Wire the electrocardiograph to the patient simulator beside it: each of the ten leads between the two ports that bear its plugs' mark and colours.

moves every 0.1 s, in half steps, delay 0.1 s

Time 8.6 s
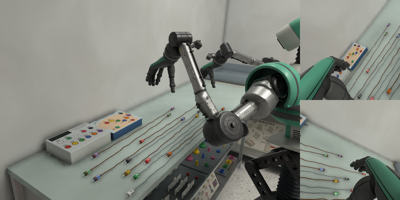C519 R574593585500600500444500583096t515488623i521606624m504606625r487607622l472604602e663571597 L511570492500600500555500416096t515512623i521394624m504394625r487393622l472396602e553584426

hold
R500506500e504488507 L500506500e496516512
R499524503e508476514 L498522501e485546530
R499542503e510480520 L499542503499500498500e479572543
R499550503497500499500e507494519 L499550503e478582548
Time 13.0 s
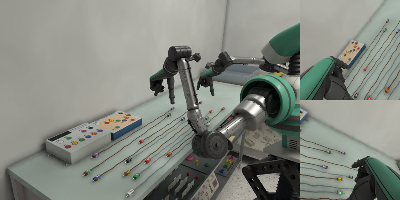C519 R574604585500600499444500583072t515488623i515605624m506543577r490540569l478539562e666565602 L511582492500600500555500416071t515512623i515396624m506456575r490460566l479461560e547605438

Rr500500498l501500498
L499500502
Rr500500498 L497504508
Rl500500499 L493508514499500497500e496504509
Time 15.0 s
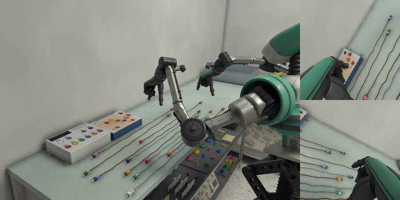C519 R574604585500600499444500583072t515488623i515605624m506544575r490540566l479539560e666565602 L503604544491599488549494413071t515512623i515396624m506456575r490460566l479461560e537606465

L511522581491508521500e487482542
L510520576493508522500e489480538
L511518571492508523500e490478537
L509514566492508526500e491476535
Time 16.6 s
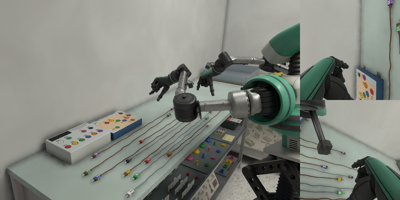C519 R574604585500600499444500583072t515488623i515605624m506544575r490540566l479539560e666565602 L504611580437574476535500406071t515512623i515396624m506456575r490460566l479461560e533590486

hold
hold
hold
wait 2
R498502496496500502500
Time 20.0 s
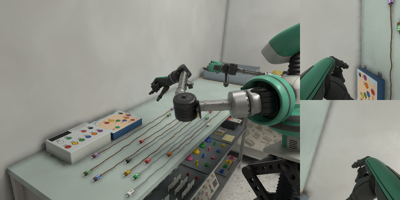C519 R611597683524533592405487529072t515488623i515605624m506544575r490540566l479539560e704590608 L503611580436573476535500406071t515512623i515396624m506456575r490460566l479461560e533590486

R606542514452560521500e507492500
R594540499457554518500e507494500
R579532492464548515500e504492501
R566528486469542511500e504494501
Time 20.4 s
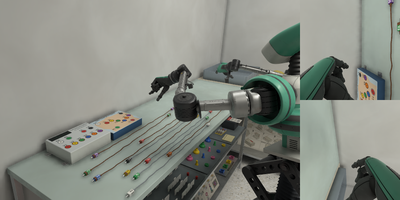C519 R632607683548562563426490566072t515488623i515605624m506544575r490540566l479539560e706589608 L503611580436573476535500406071t515512623i515396624m506456575r490460566l479461560e533590486

R555520486474534507500
R541516484480526506500
R530510486485520505500
R518506490491514503500
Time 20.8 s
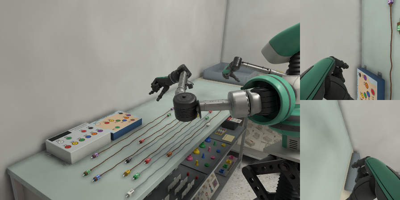C519 R641611680555572542441498580072t515488623i515605624m506544575r490540566l479539560e707589608 L503611580436573476535500406071t515512623i515396624m506456575r490460566l479461560e533590486

R508502496
R503500499498502499500
hold
R500498500
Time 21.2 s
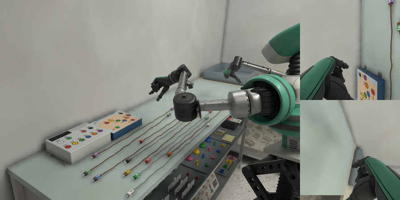C519 R643611679556573539443500582072t515488623i515605624m506544575r490540566l479539560e707589608 L503611580436573476535500406071t515512623i515396624m506456575r490460566l479461560e533590486

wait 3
Rt500505502i500489502 L502498501t500495501i500505501
R501498498t500511502i500483502 Lt500489501i500511501
Rt500511501i500484501 Lt500488501i500512500
Rt500512500i500489500 Lt500487500
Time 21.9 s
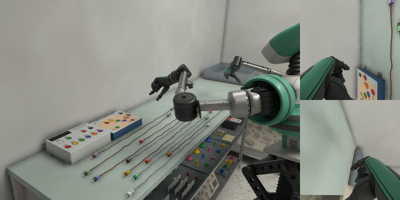C519 R643611679556573539443500582055t515497625i515590626m506544575r490540566l479539560e707589608 L504611580436573476535500406056t515503624i515408626m506456575r490460566l479461560e533590486

Rt500510500i500489500 L501498498500502500500t500488500i500508499
Rt500511500i500488500 Lt500487500i500511500
Rt500512500i500489500 Lt500487500i500514500
Rt500510500i500488500 Lt500488500i500513500
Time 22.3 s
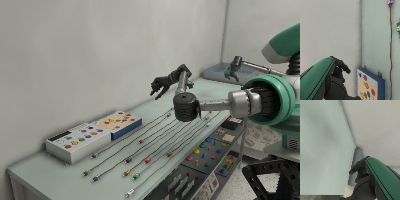C519 R643611679556573539443500582035t515510625i515577626m506544575r490540566l479539560e707589608 L504611580436573477534500406035t515488624i515420625m506456575r490460566l479461560e533590486

Rt500510500i500488500 Lt500490500i500512500 B501503503
Rt500509500i500494500 Lt500491500i500511500 B503512513
Rt500510500i500495500 Lt500492500i500504500 B506526528
Rt500504500 L491504496t500496500i500504500 B509540544
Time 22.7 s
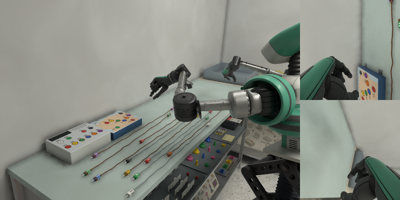C519 R633611677554574541440500580019t515521625i515567626m506544575r490540566l479539560e698589608 L498610574436572474538500407017t515476624i516432625m506457575r490460566l479461560e528590480

Rt500508498i501488497m500500498r500500499l500501498 Lt500497500 B511551556
Rt500502500i500499500m500500499l500500499 B512559564
Rt500503499i500498499 Lt501487497i501513497m500500498r500500498l500500498 B512562567
Rt501512497i501492497m500500499r500500498l500500499 Lt500499500i500501500m500500499r499500500l501500500 B511560566
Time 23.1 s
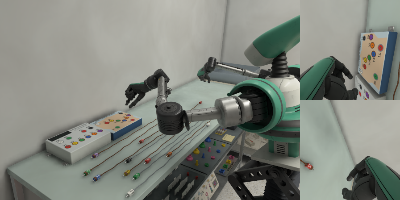C519 R585611663548573548429500570011t515527624i516561625m506544573r490540566l478539559e668589606 L467611540441573465551500414013t515473624i516434625m506457575r490460566l479461560e515590457

Rt500502500i499503500m500500501r500500501l501500500 Lt501490498i501509498m500500498r500500499l500500499 B510554560
Rt500505499i500497499m500500499r500500499 Lt499504501i499494501m500500501r500500501l500500501 B509545550
Rt499495502i499508502m500500501r500500501 B508533536
B505518520
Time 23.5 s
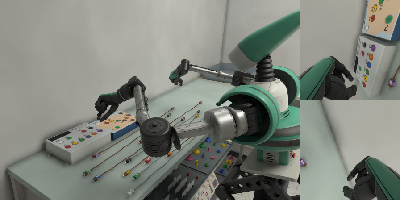C519 R535611637539573556418500557005t515532623i516560624m506544573r490540565l479539559e621589594 L440612496449574456565500424007t515469624i516437625m506457574r490460566l478461559e501590418

Rr500500501
hold
hold
Lt500501500
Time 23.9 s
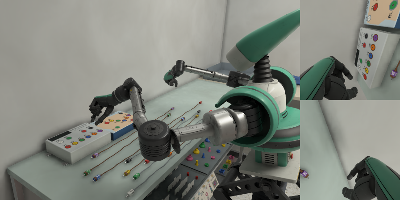C519 R534611637538573556417500556010t515528624i515564625m506544574r490540566l479539559e619589593 L440611494449573455566500425010t515471624i515435625m506456574r490460566l478461560e501590416

hold
hold
hold
hold
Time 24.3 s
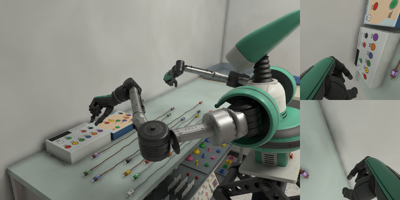C519 R533611636538573557417500556011t515528624i515564625m506544574r490540566l479539559e619589593 L439611494449573455566500425011t515472624i515435625m506456574r490460566l478461560e501590416

hold
hold
R507500495493500505500 L502500496505500494500
R517504490487500509500 L503504493509500489500
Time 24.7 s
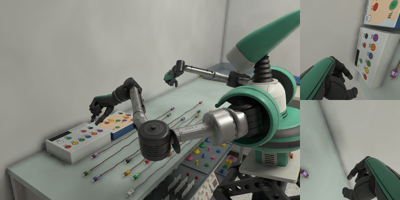C519 R533611636537574555417500556011t515528624i515564625m506544574r490540566l479539559e620589594 L439611494450574456566500425011t515472624i515435625m506456574r490460566l478461560e501590416

R527520486484500512500 L505520489514498485500
R528542485487500509500 L506544488511498487500
R513570493503500498500 L502572496498498504500
R492590503523500484500 L496590505481500521500
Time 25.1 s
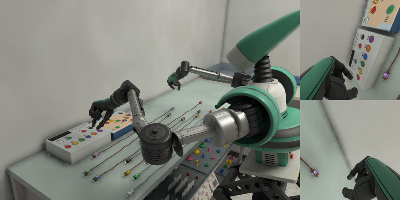C519 R538619633534579551417499556011t515528624i515564625m506544574r490540566l479539559e626592594 L440619492455579459567500426011t515472624i515435625m506456574r490460566l478461560e502592413

R477600509533500477500 L494598512474500529500
R477592509533500477500 L493592510472500530500
R485568506526500481500e464522487 L495570506479500525500
R492544503517500490500 L498544504487500516500e500514517
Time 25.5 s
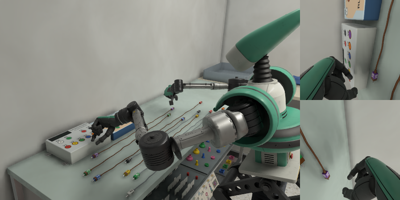C519 R534637636545561565417501556011t515528624i515564625m506544574r490540566l479539559e618599591 L438637494441561447567500426011t515472624i515435625m506456574r490460566l478461560e503600418

R497518502509498496500 L500518500
L500502500
hold
hold
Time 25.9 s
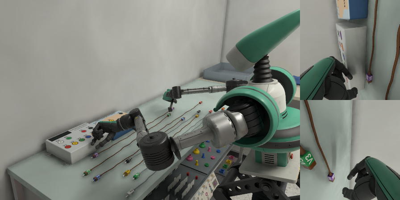C519 R534640636545557568417500556011t515528624i515564625m506544574r490540566l479539559e617600591 L438640494439558445567500426011t515472624i515435625m506456574r490460566l478461560e502600419

R498510497 L501512502498502501500
R497520495 L501524502
R497532492 L502536503
R497534492 L502540506
R497536492 L502546506i500498501
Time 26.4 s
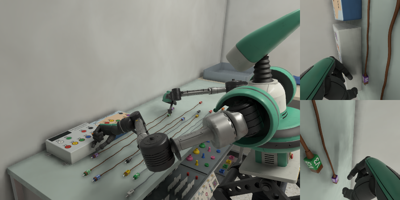C519 R533644635545557568417500556011t515528624i515564625m506544574r490540566l479539559e616602589 L439644494438557446566501425010t515472624i515436625m506456574r490460566l478461560e503603420

R495532496 L498538504
R497526500 L497526502
R500518500t500504500i500499500 L497518502t500498500i500503500
R500510500t500506500i500497501 L497510502t500496500i500506500
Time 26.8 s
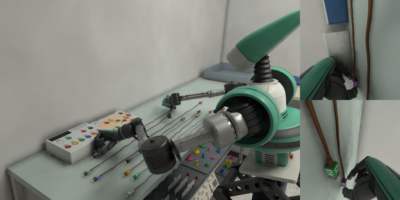C519 R533650634545557568417500556011t515528624i515564625m506544574r490540566l479539559e615604588 L439651494438557446566501425010t515472624i515435626m506458573r490460566l478461560e504605421

hold
Rt500505500i500496500 L497502502t500496500i500506500
Rt500505500i500493500 Lt500496501i501506500
Rt500505500i501493500 Lt500496500i501507499
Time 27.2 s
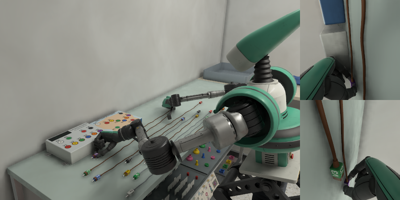C519 R533651634545557568417500556003t515535625i516561626m506544574r490540566l479539559e615605588 L439652495438557446566501425004t515468624i515441626m506458572r490460566l478461560e504605421

Rt500502499i500496499 Lt501499500i501504499
Rt501507497i501493497m500500499r500500499l500500499 Lt501495498i501508497m500498501r500500499l501500499
Rt501511495i502489495m500500497r500500497l500500497 Lt501491497i502512496m500499498r500500497l501500497
Rt501513496 Lt501489496i502513495m500500497
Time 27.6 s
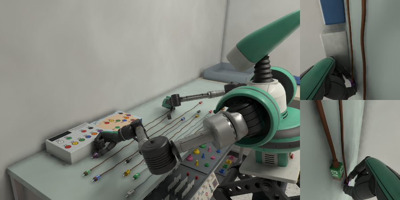C519 R533651634545557568417500556001t515535624i516559626m506544574r490540565l479539559e615605588 L439652495438557446566501425002t515467625i516442626m506458572r490460566l479461559e504605421

Ri502489496m500500497r500500497 Lt501488496i502513495m500500497r500500497
R499492498m500500497r500500497l501501497 L500494503i502513496m500500497r500500497l501500497
R497484495m500500497 L502486503500500497500i502512496m500500497
R494468492t502512496m500500497r500500497 L506468505m500500497r500500497
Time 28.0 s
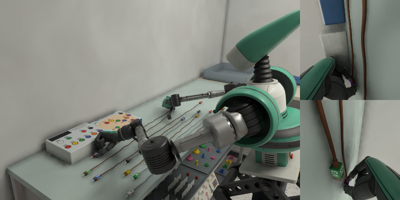C519 R533651634545557568417500556001t515536624i516559625m506544570r490540562l479539556e615604588 L439652495438557446566500425001t514467624i516444625m507458569r490460562l479461556e504605422

R496454483495500503500m500500497r500501497l500500498 L509452506504498495500t502492498i501508497m500500497r500500497l500500498
R501436467482500513500 L520434500517494486500t502495499i501505499m500499498l500499498
R506422449467502523500m500500497r500501497l500501498e532470517 L529420492530490474500t502494499m500498499r499499499l500499499e496464466
R509416437457502529500e540468518 L533414481539488465500t502493498i501506498m500498501r499498500l500499500
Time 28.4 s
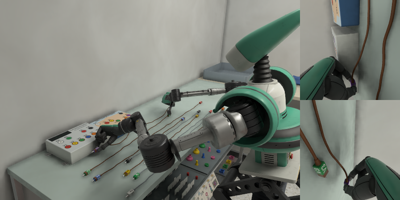C519 R532642630543562565417500555000t515536624i516559625m506544567r490541559l479540553e617602590 L441643496442562448567501426002t515467624i516444626m507457565r491460559l479461553e503603420

R511416433453502531500m500500497r500501498e540472515 L534414478542486463500t501491498i501508498m500499501r499498500
R513420432452502532500 L534416476543484460500t501490497i501509497m500499500r500499499l500499499
R512420435450502533500m500501498r499501499l500501499 L534416478544484459500t501489497i501510497m500500498r500499498
R514424436450502533500 L534420478544486461500t502489497i502511496l500499498
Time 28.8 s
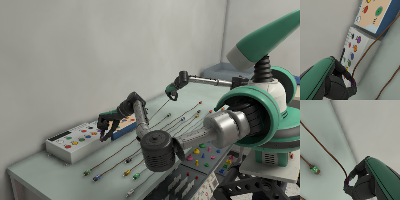C519 R534624614525589537417499556000t515536624i516559625m506544564r490542556l479541552e627596593 L450625492469589468576503435003t515467624i516443626m507455565r490458559l478459553e504594409

R513428439455502530500 L531426478540486464500t502487496i502512495m500500498r500499498
R511446453465502523500 L523444481531490471500
R506466471476502515500 L516464488520492480500t502488496r500499499
R501484487487500509500 L507484495510496490500t502490497i502510497
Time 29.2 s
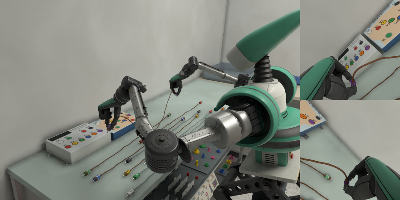C519 R536612603508599513418500557001t515536624i516559625m506545563r490542556l478542551e631594594 L456613489491599489581501441002t515467624i516444626m507455563r490458557l478458551e505591403

R499494496495500503500 Lt502493498i501506498
Lt502494499i501505499m500500501r500500501l500501501
Lm500501502r500501502l501501502
Lt501494498m500501503
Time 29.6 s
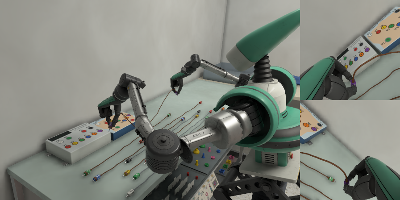C519 R536611601505600507418500557001t515536624i516559625m506545563r490542556l478542551e633594594 L457611489495600493582500443003t515467624i516443626m507455564r490457557l478459552e506590402

Lr500501502
hold
hold
hold
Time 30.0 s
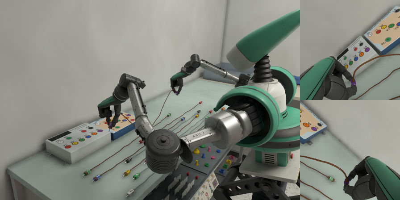C519 R536611601505600507418500557001t515536624i516559625m506545563r490542556l478542551e632594594 L457611489495600493582500443003t516467624i516443626m507456566r490458559l479459553e506590402

R487500492496500508500 L498500504508500501500
R468504483491500519500 L495502511520502503500
R442508467483500534500 L489506523538502505500
R419510455477500551500e499532491 L484510533553504506500
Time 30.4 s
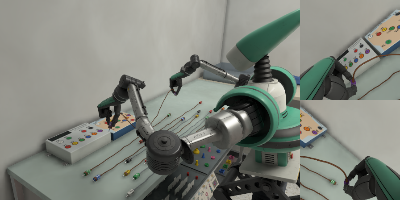C519 R531611599496600503418495558001t515536624i516559625m506545563r490542556l478542551e632597594 L456611491494600502581506442003t516467624i516443626m507456566r490458559l479459553e508591398

R403514446471500560500 L481512538562504507500i501507498l500500501
R398516443469500564500 L479512540567504508500t501492498i501508497
R395518442470500565500 L479514542569504510500t501491498i501509497m500500499r500499499l500500499
R393520443470500565500 L477516543569504510500t501489497i501510496m500499498r500499498l500499498e517522486
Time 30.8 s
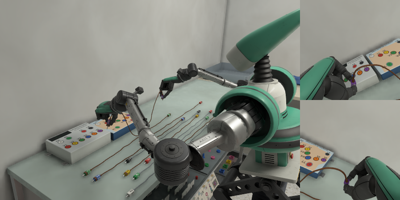C519 R513613589462591486423478560001t515536624i516559625m506545563r490542556l478542551e630604591 L453613499490592539579531447002t515467624i516443626m507456566r490458559l479459554e512592391

R391522447474500563500 L476518549565506508500t501488497i502511497
R388522460476500556500 L475522555557506508500t501487496i502512496m500499498r499499498
R384524485485500538500 L465526564538502505500m500500498l500500499
R384526509492500516500 L456528573516500498500
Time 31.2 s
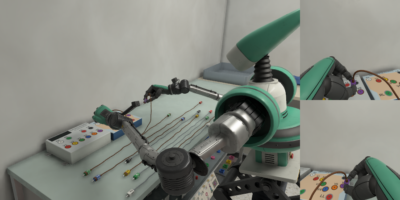C519 R489616578429563470437460566001t515536624i516559625m506545563r490542556l478542551e621620581 L448616511488565575575555464002t515467624i516444626m507455564r490457557l478458552e514601393

R407528525491502484500 L455524564492498481500t502488497r500500499
R435532529487502455500 L459526546472498461500e450454568
R457532529484502440500 L464524528464498450500
R466536524484502436500 L472532523463500445500
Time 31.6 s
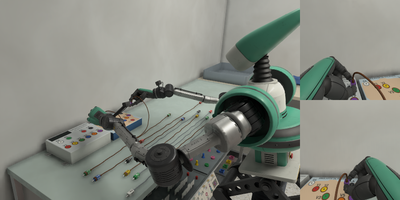C519 R469624582437569464433475570001t515536624i516559625m506545563r490542556l478542551e597610577 L438622524499570571584539463002t515467624i516444626m507455563r490457556l478459551e504600411

R478530513488502452500 L480528514471502459500
R491520504 L492518506
R501510502501500494500 L500508500t503488496i502510496
Lt502492498i501507498
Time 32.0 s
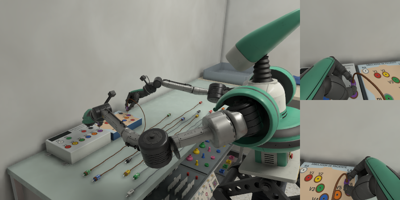C519 R465631584458581459429499571001t515536624i516559625m506545563r490542556l478542551e588603573 L435628526517579559590513458002t515467625i516444626m507455563r490457556l478459551e502598420

L502498499500498500500t502494498i501505498m500500501r500500501l501500501
R500500500 Lm500500502r500501502l501500502
Lm500501503l501501502
Lr500501502
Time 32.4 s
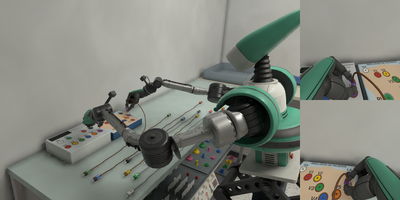C519 R466630584458581459429499571001t515536624i516559625m506545563r490542556l478542551e588603573 L436628526516579559590513458003t515467624i516443626m507455564r490458558l478459552e502598420

hold
R503502500 L503500500
R505508504502500496500 L503504500496500498500
R508512504503500493500 L503510500493500497500
R504508502 L501508502
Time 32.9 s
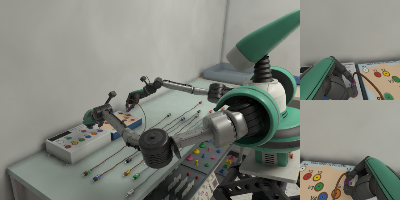C519 R466632584459582460429499571001t515536624i516559625m506545563r490542556l478542551e588603573 L436629526517580558590511458002t515467624i516443626m507456566r490458559l479460553e502598420

R503508500 L500508500
R500510500 L500508500
R500512500 L502510499
R500510500 L502510499
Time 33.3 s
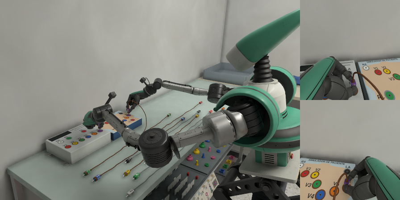C519 R467634584460583460429500571001t515536624i516559625m506545563r490542556l478542551e588603572 L436631526517580557590511458002t516467624i516443626m507456566r490458559l479460553e502599421

R502510499502500496500 L500508500494500502500
R498508497511500487500 L501506504483498507500t501492498i501507498m500500501l500500501
R495506496518500480500 L502504506474498511500t500491498i501508498m499500500l500499500
R495504496521500478500 L502502506468496513500t500490497i501509497m500499499r500499499l500499499
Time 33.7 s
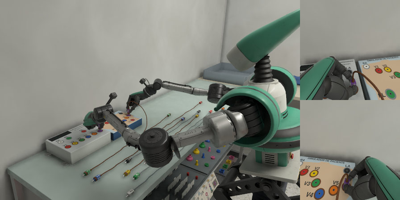C519 R467635584464586464429500570001t516536624i516559625m506545563r490542556l478542551e585601571 L436632526514585552590511458002t517467624i516443626m507456566r490458559l478460553e501597422

R498504497518502480500 L501502504471496511500t500490497i502511496m500499498r500499498e492478520
R499504498511502487500 L502502503483498507500t500490497i502513496m500499498l500499498
Lt500489497i502513496m500500498r500499498
hold
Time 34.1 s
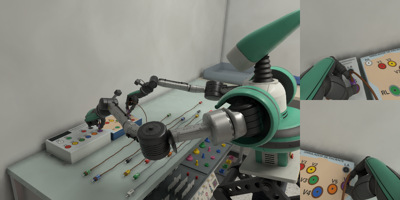C519 R466635584473593473429500571001t516536624i516559625m506545563r490542556l478542551e582598569 L436632526507592538590511458002t517466624i517443626m506455564r490457557l478458552e500594425

hold
R501506502 L499504498
Rt502519493i503481492m500500501r500501501l500500501 Lt500480493i503520492
Rt504529487i505471486 Lt502470487i506530485
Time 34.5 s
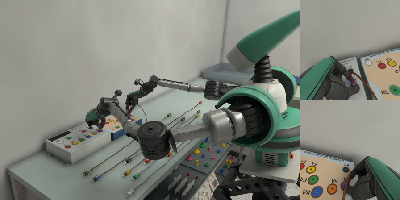C519 R467635584473593473429500571001t516536624i516559625m506545563r490542556l478542551e582598569 L436632526507592538590511458002t517466624i517443626m507455563r490457556l478458551e500594425

Rt504531486i506470485r500501500 L499506498t502469485i506531483
R501508502t504531485i506470485 L498508497t502468485i506532483
R501510502m500500499l500500499 L498512497
R500514500 L499516498i507533483
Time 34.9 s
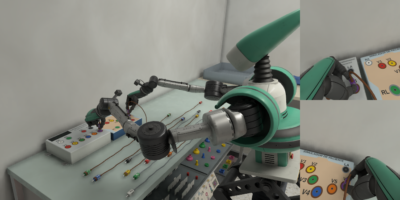C519 R467635584473593473429500571000t516537624i516559625m506545564r490543557l478542552e582598569 L436632526507592538590511458000t516465624i516444626m507455563r490457556l478458551e500595425

R500514500 L499518498
R500514500e502498503
L499512498
hold
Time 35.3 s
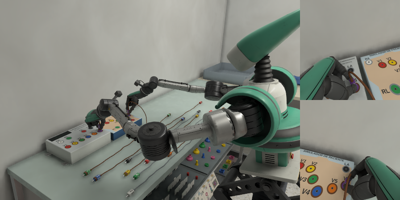C519 R467636584473593474429500571000t516538624i516559625m507545563r490543556l478542551e582598569 L436633526507592539590511458000t517464624i516443626m507455563r490457556l478458551e500595425

hold
Rt504533483i507466481 Lt502466483i508536479r500500499
Ri507465481 Li508537478
R501514502 L499514498
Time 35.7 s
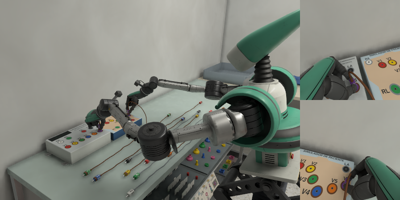C519 R467636584473593474429500571000t516538624i516559625m507545563r490543556l478542551e582598569 L436633526507592539590511458000t516464624i516443626m507455563r490457556l478458551e500595425

R501516502t504534482 L499516498t502465482
R501520502 L499518498
R500522500 L499522498
R500526500 L499526498
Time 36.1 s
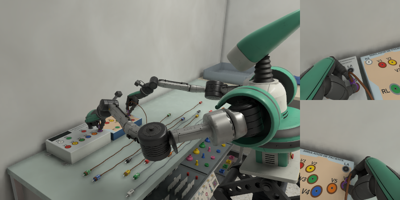C519 R467636584473592474429499571000t516538624i516559625m507545563r490543556l478542551e582598569 L436633526507592539590511458000t516464624i516444626m507455563r490457556l478458551e500595425

R500530500 L499530498
R501534502 L499534498
R501536502 L499536498
L497530500
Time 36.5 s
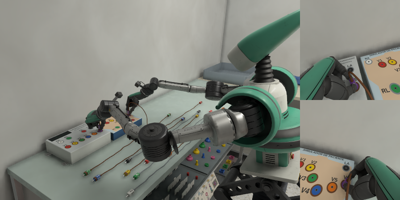C519 R467637584472592474429499571000t517538624i516559625m507545563r490543556l478542551e582599569 L436634526506592539590512458000t517464624i516443626m507455563r490457556l478458551e500596424

R501530502499500496500
hold
hold
R500518500 L498516497
R500508500t502526488i505472487 L499506498t500474488i505530485
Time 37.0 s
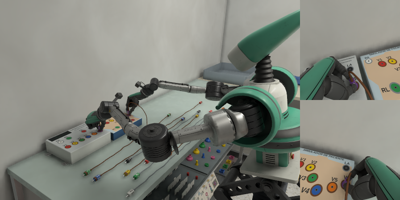C519 R467637584472592474429498571000t517538623i516559626m507545563r490543556l478542551e582599569 L437634526506592540590512458000t517464624i516443626m507455563r490457556l478458551e500596424

R501506502t500509497i501490497 L497504500t500491497i502511496
R501506502t501500500i500501500 Lt500501500i500499500
Rt501499500 L499504498
Rt500499500i500502500 Lt500501500i499498500
